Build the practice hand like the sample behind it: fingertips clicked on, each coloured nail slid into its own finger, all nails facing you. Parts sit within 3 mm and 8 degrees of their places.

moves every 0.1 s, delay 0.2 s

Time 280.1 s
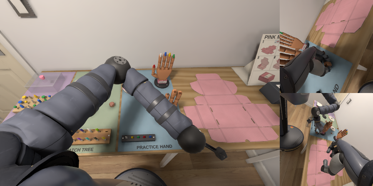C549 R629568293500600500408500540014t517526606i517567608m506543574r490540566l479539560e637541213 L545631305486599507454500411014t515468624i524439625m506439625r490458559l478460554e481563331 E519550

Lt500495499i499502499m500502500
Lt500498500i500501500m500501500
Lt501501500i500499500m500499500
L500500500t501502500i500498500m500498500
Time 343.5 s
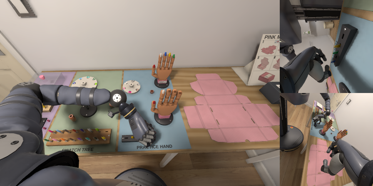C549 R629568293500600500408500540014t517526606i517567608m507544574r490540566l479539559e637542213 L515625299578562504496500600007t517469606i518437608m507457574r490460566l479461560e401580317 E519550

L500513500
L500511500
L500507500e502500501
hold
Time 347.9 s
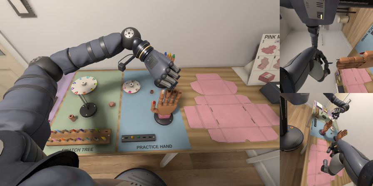C549 R629568293500600500408500540014t517526606i517567608m507544574r490540566l479539559e637542213 L531574326579561497488519597000t517463606i519449608m507457572r491460564l478461558e419564332 E519550

hold
hold
hold
hold
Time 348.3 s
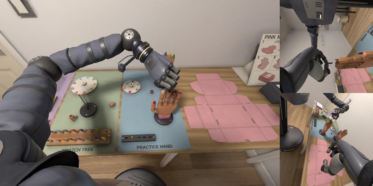C549 R629568293500600500408500540014t517526606i517567608m507544574r490540566l479539559e637542213 L531575326579561498488519597000t517463606i519449608m507457572r491460564l478461558e419563331 E519550

L501502498498499500500
L502505497497499500500
L501508498498499500500
L500508500
L500507501
L500506502
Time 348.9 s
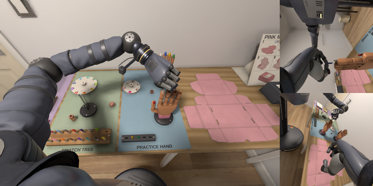C549 R629568293500600500408500540014t517526606i517567608m507544574r490540566l479539559e637542213 L532577325579561497487522597000t517463606i519449608m507457572r491460564l478461558e419565331 E519550

L500505502
L500505501499500500500
L500505499
L500504499499500500500
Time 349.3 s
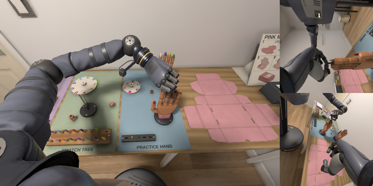C549 R629568293500600500408500540014t517526606i517567608m507544574r490540566l479539559e637542213 L532580326579561497487522597000t517463606i519449608m507457572r491460564l478461558e419566331 E519550

hold
hold
hold
Lt500499500
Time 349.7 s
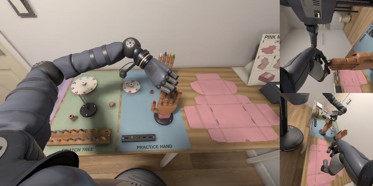C549 R629568293500600500408500540014t517526606i517567608m507544574r490540566l479539559e637542213 L532581326579561496487523596000t517463606i519449608m507457572r491460564l478461558e419568331 E519550

Lt501500500i500501500
L500499500t500502500i500498500
Lt500503500i500497500
Lt500504500i500495500
Lt500507501i499490500m500500501r500500501
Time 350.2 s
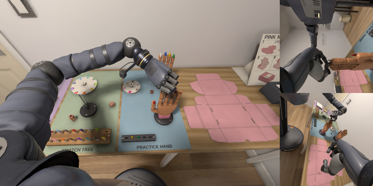C549 R629568293500600500408500540014t517526606i517567608m507544574r490540566l479539559e637542213 L532581326579561496487523596000t517464606i519448608m507457572r491460564l478461558e419568331 E519550

Lt500504500m500500502l500500501
Lt500501500r500500502
Ll500500501
Lm499500501
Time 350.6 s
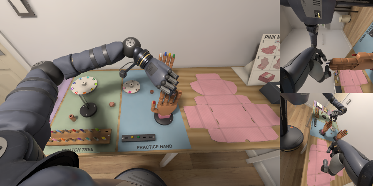C549 R629568293500600500408500540014t517526606i517567608m507544574r490540566l479539559e637542213 L532581326579561496487523596007t517469607i518437608m507457573r491460565l478461559e419568331 E519550

L499499500l501500501
L499498500
L500494500
L500489500
L498487499
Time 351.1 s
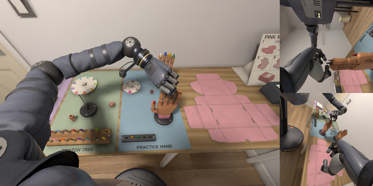C549 R629568293500600500408500540014t517526606i517567608m507544574r490540566l479539559e637542213 L532580326579561496487523596007t517469607i518437608m506457574r491460566l479461560e419567331 E519550

L494490499501501501500e498489501
L486494498502502504500
L476497496504503508500
L468505491506504510500
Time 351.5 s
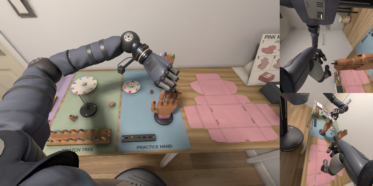C549 R629568293500600500408500540014t517526606i517567608m507544574r490540566l479539559e637542213 L530576325578562496487522597007t517469607i518437608m506457574r491460566l479461560e418565331 E519550

L464516483507504510500
L463528475507504509500
L464537470506503508500e471500482
L467543467504503507500e470503480
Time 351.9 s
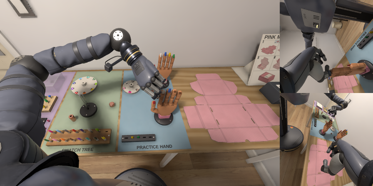C549 R629568293500600500408500540014t517526606i517567608m507544574r490540566l479539559e637542213 L515581320569572498490512599007t517469607i518437608m506457574r491460566l479461560e410560328 E519550

L469546466504503507500e473506480
L471548467504503506500e476508480
L475549471504502505500e481508482
L481548478502502504500
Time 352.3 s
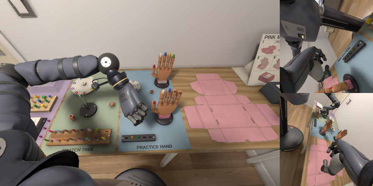C549 R629568293500600500408500540014t517526606i517567608m507544574r490540566l479539559e637542213 L501600306561579501493503600007t517469607i518437608m506457574r491460566l479461560e397562319 E519550

L490544488501501502500
L496535496
L499523499
L500513500
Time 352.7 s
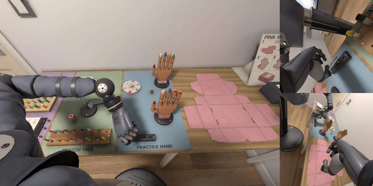C549 R629568293500600500408500540014t517526606i517567608m507544574r490540566l479539559e637542213 L494622298558582503495500600007t517469607i518437608m506457574r491460566l479461560e392568313 E519550

L500507500
L500504500
hold
hold
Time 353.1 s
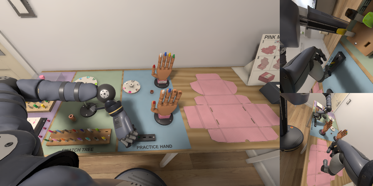C549 R629568293500600500408500540014t517526606i517567608m507544574r490540566l479539559e637542213 L494626298558582503495500600007t517469607i518437608m506457574r491460566l479461560e392570313 E519550

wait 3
L500505501
L501510501500501501500
L501512501
L500510500
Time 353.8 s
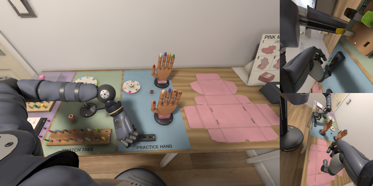C549 R629568293500600500408500540014t517526606i517567608m507544574r490540566l479539559e637542213 L494627298558582503495500600007t517469607i518437608m506457574r491460566l479461560e392570313 E519550

L500506500
hold
hold
Lt500496500i500504500
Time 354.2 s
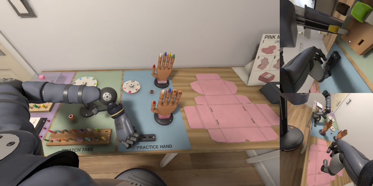C549 R629568293500600500408500540014t517526606i517567608m507544574r490540566l479539559e637542213 L494631298557582502496500600007t517469607i518437608m506457574r491460566l479461560e394572313 E519550

Lt500495500i500505500
Li500505500
Li500505500
Lt500499500i501506500
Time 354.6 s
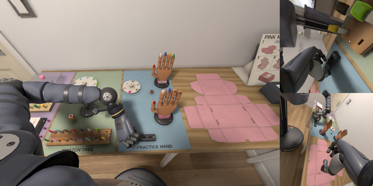C549 R629568293500600500408500540014t517526606i517567608m507544574r490540566l479539559e637542213 L494631298557582502496500600001t517465607i518441608m506457574r491460566l479461560e394572313 E519550

Lt500499500
Lt500498500i501505499
Lt500497500
Lt500496500i500501500
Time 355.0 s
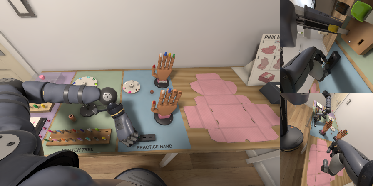C549 R629568293500600500408500540014t517526606i517567608m507544574r490540566l479539559e637542213 L494631298557582502496500600000t517463607i519447608m506457574r491460566l479461560e394572313 E519550

Lt500500499i500501499m500500499r500500499l500500499
hold
Lm500500498r499500498l500500498
Li500502499
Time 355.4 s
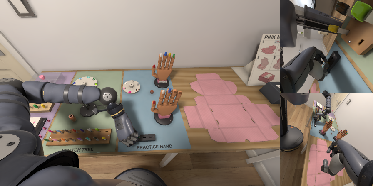C549 R629568293500600500408500540014t517526606i517567608m507544574r490540566l479539559e637542213 L494631298557582502496500600000t517462607i519447608m506457574r491460566l479461559e394572313 E519550

hold
Lt500499500m500500499r500499499
hold
L500498500
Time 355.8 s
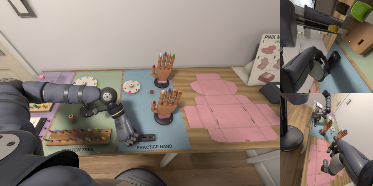C549 R629568293500600500408500540014t517526606i517567608m507544574r490540566l479539559e637542213 L494631298557582502496500600000t517463606i519448608m506457572r490460564l479461558e394572313 E519550

L500495500
L499492500
L500490500
L500485500
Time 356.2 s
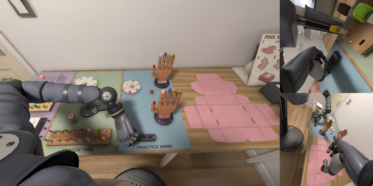C549 R629568293500600500408500540014t517526606i517567608m507544574r490540566l479539559e637542213 L494630298557582502496500600000t517463607i519448608m506457571r490459563l479461557e393572313 E519550

L501478500e498489502
L503468502i500501500e499486504
L506458504499499500500e502485506
L513451509498499500500t500498499e509486512
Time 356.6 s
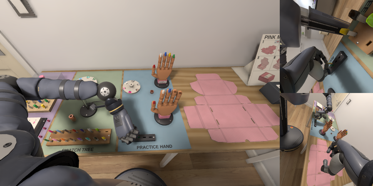C549 R629568293500600500408500540014t517526606i517567608m507544574r490540566l479539559e637542213 L495622298557582502496500600000t517463606i519448608m506457571r490459563l479461557e393569313 E519550

L521447513497499500500e518486519
L526446517497498500500e524486522
L529448519497498500500e528485523
L532451521496498500500e534485524
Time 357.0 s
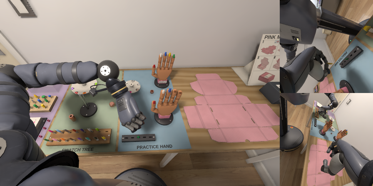C549 R629568293500600500408500540014t517526606i517567608m507544574r490540566l479539559e638542213 L501600303557582501494503600000t517462606i519448608m506457571r490459563l479461557e397562319 E519550

L535454523496497500500e538485523
L539462525496497499500e541488521
Re500497499 L541473527495497499500e543491519
L542486527495497499500e542495515
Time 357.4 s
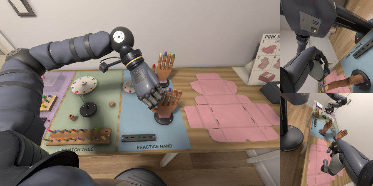C549 R629567293500600500408500540014t517526606i517567608m507544574r490540566l479539559e637542213 L515578312556583498491508599000t517462606i519448608m506457571r490459563l479461557e411555329 E519550

L539496526496497499500
L530502520497497500500
L520504514498498500500
L510506507
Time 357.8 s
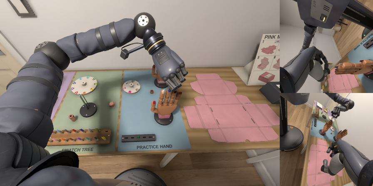C549 R629568293500600500408500540014t517526606i517567608m507544574r490540566l479539559e637541213 L534573324557582494486516598000t517462606i519448608m506457571r490459563l479461557e432553336 E519550

L503507502500499499500
L499506500
hold
L500501500
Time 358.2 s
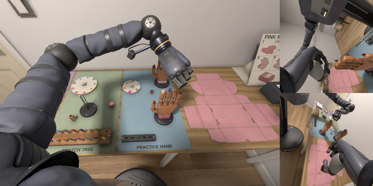C549 R629568293500600500408500540014t517526606i517567608m507544574r490540566l479539559e637541213 L537576326557582494485517597000t517462606i519448608m506457571r490459563l479461557e435555337 E519550

hold
hold
hold
hold
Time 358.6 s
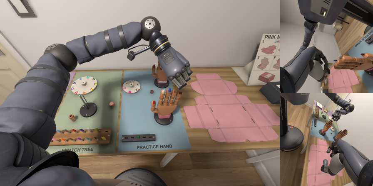C549 R629568293500600500408500540014t517526606i517567608m507544574r490540566l479539559e637541213 L537576326557582494485517597000t517462606i519448608m506457571r490459563l479461557e434555337 E519550

L499503498500499499500
L500506497499497499500
L500508498
L499508499
L500507501
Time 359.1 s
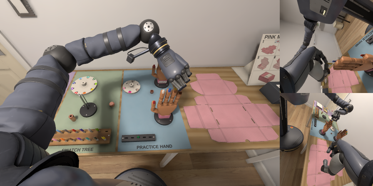C549 R629568293500600500408500540014t517526606i517567608m507544574r490540566l479539559e637541213 L537578325558581495483518597000t517462606i519448608m506457571r490459563l479461557e433557336 E519550

L500506502
L500506502
L499505501499500500500e500500500
L500504500
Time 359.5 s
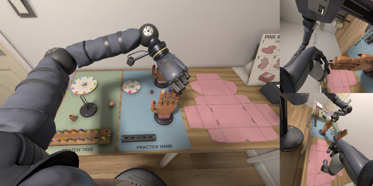C549 R629568293500600500408500540014t517526606i517567608m507544574r490540566l479539559e637541213 L537581326558581495483518597000t517462606i519448608m506457571r490459563l479461557e433558336 E519550

L500503499499500500500
L500502499
hold
hold
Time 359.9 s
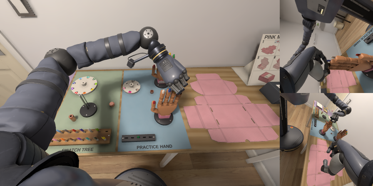C549 R629568293500600500408500540014t517526606i517567608m507544574r490540566l479539559e637541213 L537583326558581494483520597000t517462606i519448608m506457571r490459563l479461557e432559336 E519550

Lt500499500
Lt500499500i500501500
L500499500t500502500i500498500
Lt500503500i500497500
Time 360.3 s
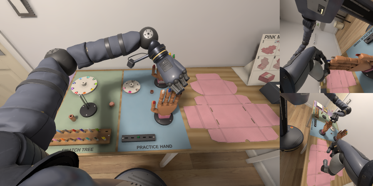C549 R629568293500600500408500540014t517526606i517567608m507544574r490540566l479539559e637541213 L537583326558581494483520597000t517462606i519448608m506457571r490459563l479461557e433559336 E519550

Lt500505500i499495500
Lt500507501i498490500m500500501r500500501l500500501
Lt501504500i499492500m500500502r500500502
Ll500500502
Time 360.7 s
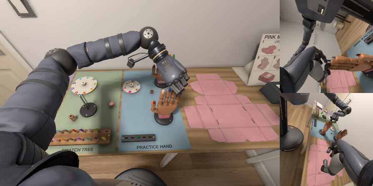C549 R629568293500600500408500540014t517526606i517567608m507544574r490540566l479539559e637541213 L537583326558581494483520597003t517467607i518442608m506457571r490459564l479461558e433559336 E519550

Lm500500502
Lr500500501
hold
L499498500
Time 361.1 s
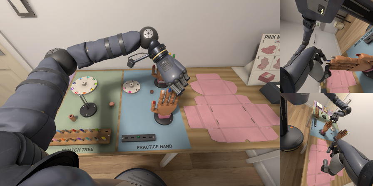C549 R629568293500600500408500540014t517526606i517567608m507544574r490540566l479539559e637541213 L537583326558581494483520597007t518469606i518437608m506457574r490459565l478461559e433559336 E519550

L499494500
L500489500
L500487499
L500488497
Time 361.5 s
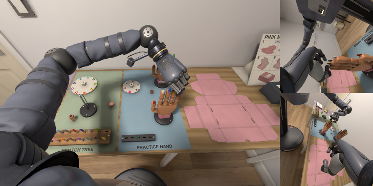C549 R629568293500600500408500540014t517526606i517567608m507544574r490540566l479539559e637541213 L537581326558581494483520597007t518469606i518437608m506457574r490459566l478461560e432559336 E519550

L499491489502501500500
L498495478504502500500e497491500
L496499470504503500500e493493499
L493504467504503500500e492496498
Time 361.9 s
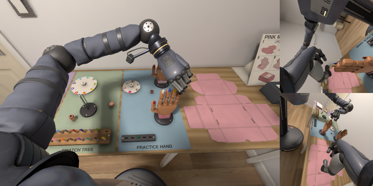C549 R629568293500600500408500540014t517526606i517567608m507544574r490540566l479539559e637541213 L536576322558581495484518597007t518469606i518437608m506457574r490459566l478461560e433556336 E519550

Re500500500 L485512468505503501500
L474524471505504501500e477507494
L464533476505504500500e466511489
L459538482504503500500e458514484
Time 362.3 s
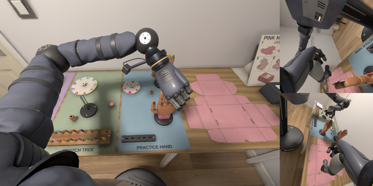C549 R629568293500600500408500540014t517526606i517567608m507544574r490540566l479539559e637541213 L532580309557582498488510599007t518469606i518437608m506457574r490459566l478461560e429555336 E519550

L456542486504503500500e458515480
L457544488504503500500e458515477
L461544490503503500500e463514476
L467545492502502501500e468514477
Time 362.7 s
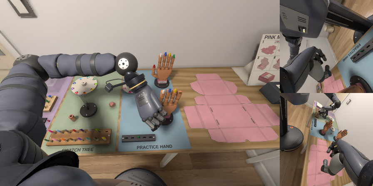C549 R629568293500600500408500540014t517526606i517567608m507544574r490540566l479539559e638541213 L514597301558582501493503600007t518469606i518437608m506457574r490459566l478461560e412560329 E519550

L476544495502501501500e480511483
L487541497
L496533500
L500521500
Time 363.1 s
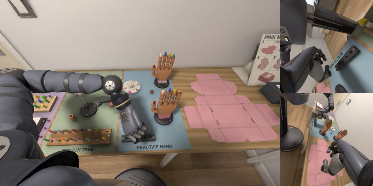C549 R629568293500600500408500540014t517526606i517567608m507544574r490540566l479539559e638541213 L501617298558582503495500600007t518469606i518437608m506457574r490459566l478461560e399566319 E519550

L501512500
L500506500
L499503500
hold
